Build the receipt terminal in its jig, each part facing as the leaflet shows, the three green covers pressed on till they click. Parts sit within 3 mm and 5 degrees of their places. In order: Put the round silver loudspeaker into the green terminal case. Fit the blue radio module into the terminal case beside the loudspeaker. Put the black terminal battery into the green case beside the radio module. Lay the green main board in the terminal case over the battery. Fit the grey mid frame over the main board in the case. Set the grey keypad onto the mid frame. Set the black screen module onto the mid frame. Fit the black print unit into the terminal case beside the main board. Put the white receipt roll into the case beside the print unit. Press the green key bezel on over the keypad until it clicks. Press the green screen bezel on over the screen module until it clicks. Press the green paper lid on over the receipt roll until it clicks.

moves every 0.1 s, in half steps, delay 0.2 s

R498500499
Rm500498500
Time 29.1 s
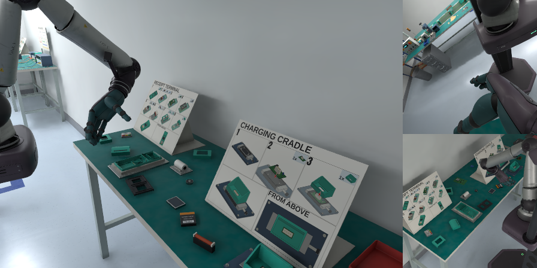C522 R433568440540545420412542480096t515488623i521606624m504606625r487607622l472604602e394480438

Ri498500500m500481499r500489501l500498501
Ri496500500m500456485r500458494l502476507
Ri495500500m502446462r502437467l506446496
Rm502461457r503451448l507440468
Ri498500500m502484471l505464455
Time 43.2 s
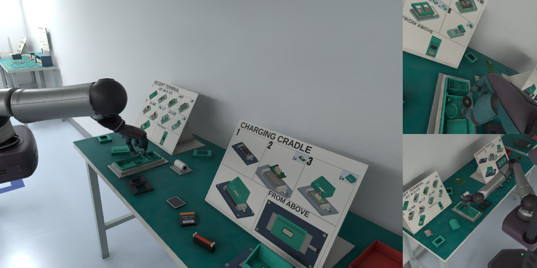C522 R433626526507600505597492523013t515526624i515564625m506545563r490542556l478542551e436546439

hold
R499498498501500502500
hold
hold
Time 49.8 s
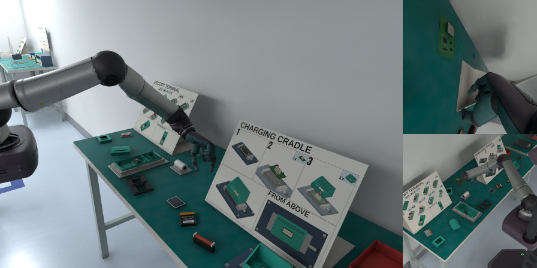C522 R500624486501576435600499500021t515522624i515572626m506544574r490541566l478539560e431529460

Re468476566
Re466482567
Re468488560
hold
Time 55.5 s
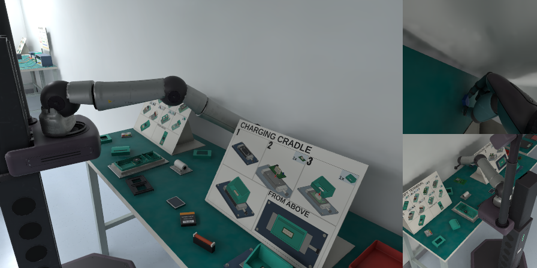C522 R575639476501575434600498499009t514529625i515563627m506543574r490541566l478539560e474553487

Ri502488496m500500497r500500497l501501497
Rt502511497m500500497r500500497
Rm500500497r500500497l500500498
Rm500500497r500500497l500500498
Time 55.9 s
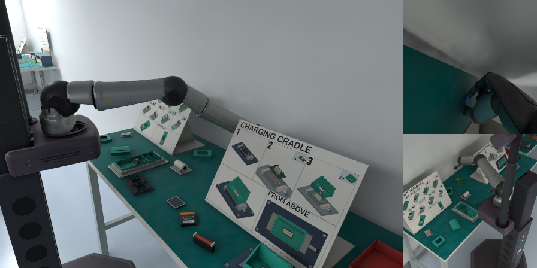C522 R575639476501575434600498499007t514530624i515561625m507544571r490541563l479540557e474553487

hold
R494500502m500500497r500501497l500501498
R484476509e494464510
R466450521502500499500t502510498i502489497m500500497r500501498l500501498
R436436548501498496500t501508498i501491497m500500497r500501498l500501498
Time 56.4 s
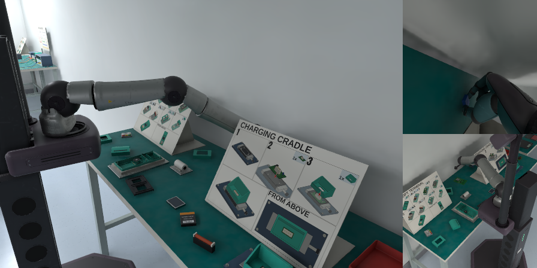C522 R575639476501575434600498499007t514530624i515561625m507544567r490541559l479540554e474552487

R405442571502498493500t501510497m500501498
R381460588501494496500i501490497m500501498r499501499
R369470591501490498500
R361480583500486500500
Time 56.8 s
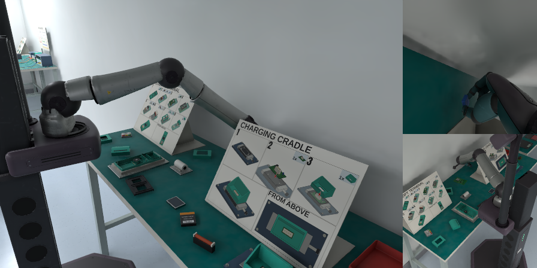C522 R566631483503576435600496500008t514529624i516560625m507544563r490542556l478542551e471536492

R353486568500484500500
R344492544501482502500
R339498518499480502500
R337504488499480504500
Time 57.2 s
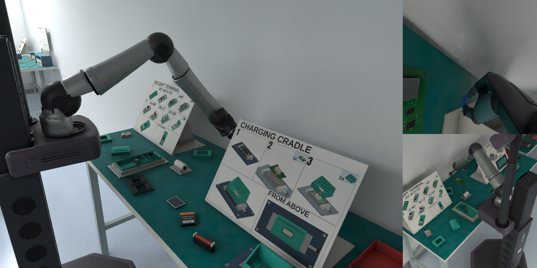C522 R543626498509576436600494508008t514530624i515561625m507545562r489542556l478542551e461518501

R340512466499480504500
R343516449499480504500
R349520439497482505500
R364524439497484505500
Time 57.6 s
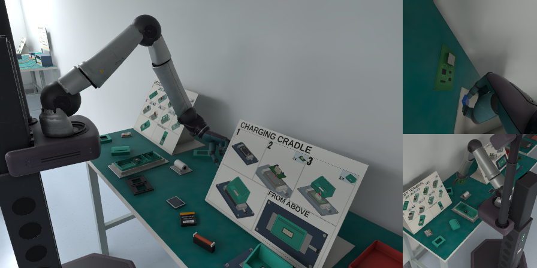C522 R516627498516576437598495520008t514530624i515560625m507545562r489542556l478542551e451505505

R382530445499488502500
R415540461499492502500
R446546475t502507499i501494499m500500501
R474536488501498502500t502505499i500497499m500500502r500500501l501500501
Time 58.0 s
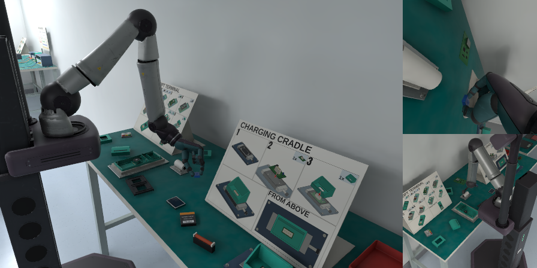C522 R494630489521576438596498529008t514530624i515560625m507545562r489542556l478542551e449503505

Rm500499503r500500502l501499502
Rt501505499m500499503r500499503
Ri501495499m500499503l500499502
hold
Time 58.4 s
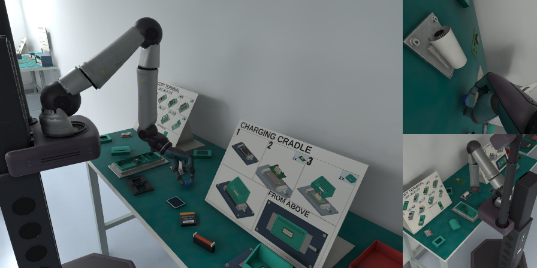C522 R485637485522576438595498532009t515529624i515562626m507545564r490542557l478542552e453509507

hold
hold
R499500498
R499500496
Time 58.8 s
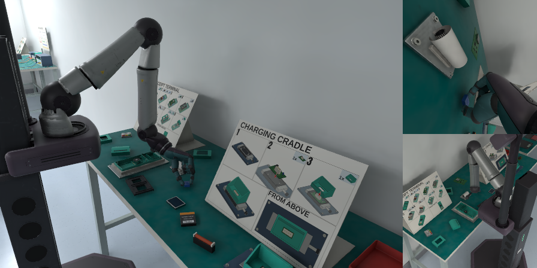C522 R485637485522576439595499532008t515529624i516562626m507544567r490541559l478540554e453509506

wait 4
R500502500499500498500
R500506500
R500508500498500499500
R499508498
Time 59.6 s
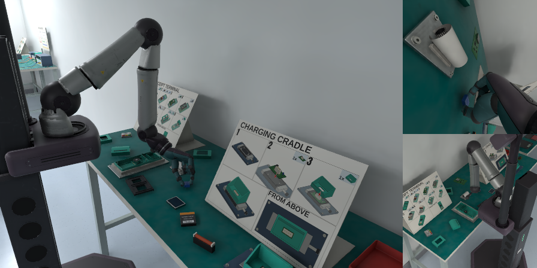C522 R485638485522576438595498532008t515529624i516562626m507544567r490541559l478540554e453509506

hold
hold
R498502499r500500501
hold
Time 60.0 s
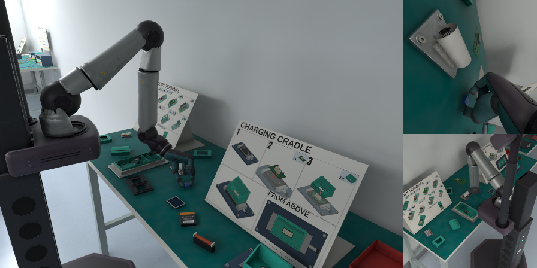C522 R485639485523575438595498532008t515529624i516562626m507544567r490541560l478540554e454511508

hold
R499500498t501504499
Rt500501500i500498500
Rt500499500i500501500
R499498498t500497500i500504500
R499492498t500495500i500506500
R499486498t501495500i500508500m500500502r500500502l500500502
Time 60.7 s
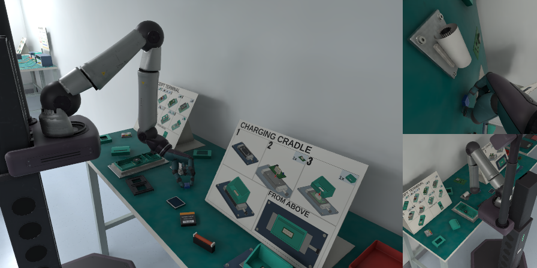C522 R485639485523575438595498532010t514528624i515562626m507544567r490541560l478540554e454511508

R497480497t501499500i500505500r500498503
R498478499i500502500m500500502r500498503
R499482498m499500505r500499503l500500502
Ri499499500
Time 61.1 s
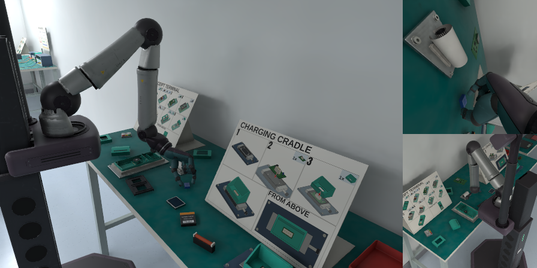C522 R485637485522575438595498532018t515524624i516570626m507544569r490540563l478540556e453509507

Rm500500502
Rm500500502r500501501l501500501
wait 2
R501500502l500499501 B499500500
R503500503e505502495 B497500500
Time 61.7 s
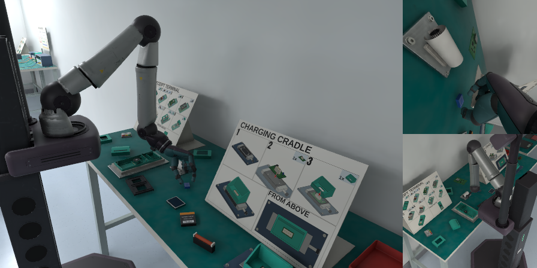C522 R485635485522575438595498532016t515525624i515569626m506543574r490540565l478540558e451507507

R508498506 B495499500
R512498507l501500501 B493499500
R515498510 B491499500
R518500514 B490499500
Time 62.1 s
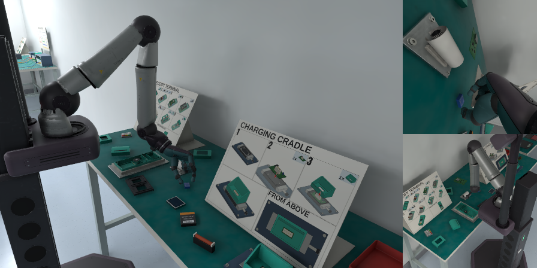C522 R485635485522575438595498532016t515525624i515569626m506543574r490540566l478539559e451507505

R521498515 B489498500
R526500518 B487498500
R526498518 B486498500
R527498522 B485499500
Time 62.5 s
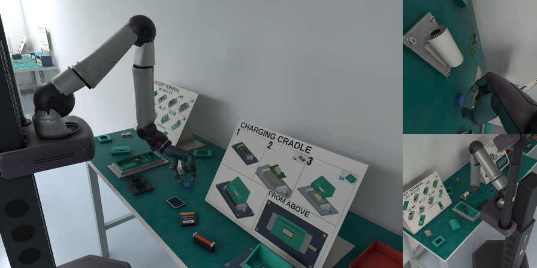C522 R485635485522575438595498532016t515525624i515569626m506543574r490541566l479539560e447507503

R529498523 B484498500
R531500525 B484498500
R531500523 B484498500
R531500523 B484498500
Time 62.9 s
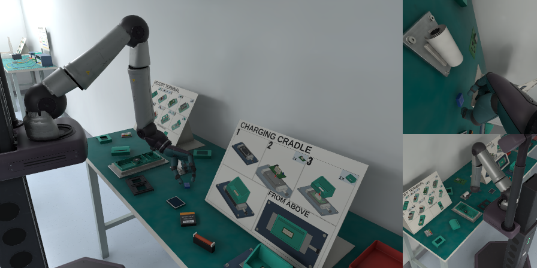C522 R484635485522575437595498532016t515525624i515569626m506543574r490541566l479539560e442507500

R531498523 B484498500
R528498521 B485498500
R528498521 B486498500
R526500520 B486498500
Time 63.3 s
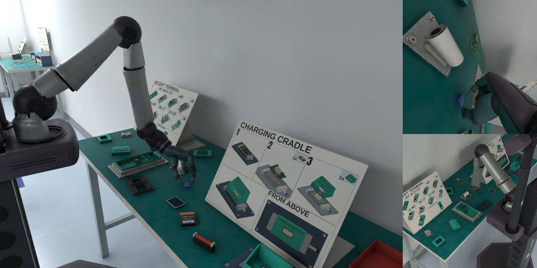C522 R485635484522575438595498532016t515525624i515569626m506543574r490541566l479539560e436508497

R524500519 B487499500
R521498515 B489499500
R518498514 B491499500
R516500512 B493499500
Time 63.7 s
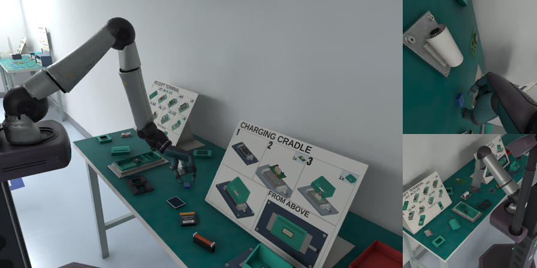C522 R485635484522575438595498532016t515525624i515569626m506543574r490541566l479539560e432509495

R511500510 B494499500
R508498506
B498500500
hold
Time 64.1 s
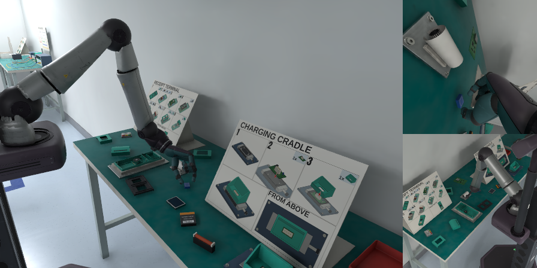C522 R485635485522575438595498532016t515525624i515569626m506543574r490541566l479539560e429509493

hold
R499490496504486514500t500498500i500501500
R499482496507472527500t500496500i500503500
R500478494513454542500
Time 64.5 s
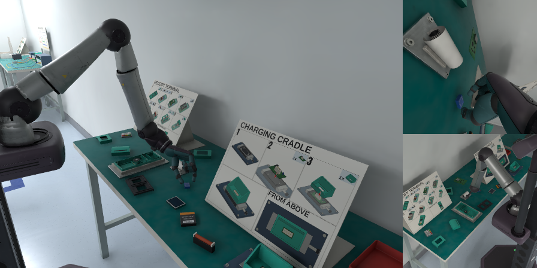C522 R485635485522575438595498532016t515525624i515569626m506543574r490541566l479539560e429509493

R500480494520442551500t500498500
R500482492525432553500
R497482490527426553500
R496486486527422549500
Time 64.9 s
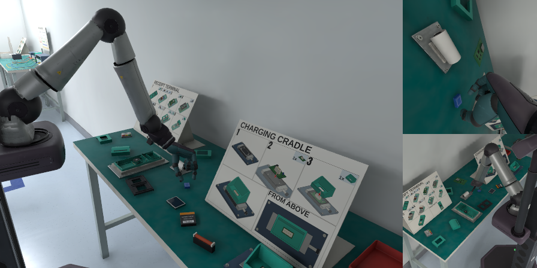C522 R485632485519583447583514553021t515521624i515572626m506543575r490541566l479539560e427501482

R498488484530420544500e528522327
R500494484533418539500e534546340
R501500487534418534500e537566368
R501506489534420528500e541580396
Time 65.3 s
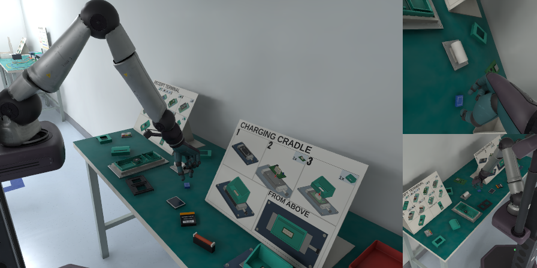C522 R485631485512594468545524586021t515521624i515572626m506543575r490541566l479539560e431498455

R501510489533426522500
R500514492529436517500
R498516494522450511500
R499512498514470507500
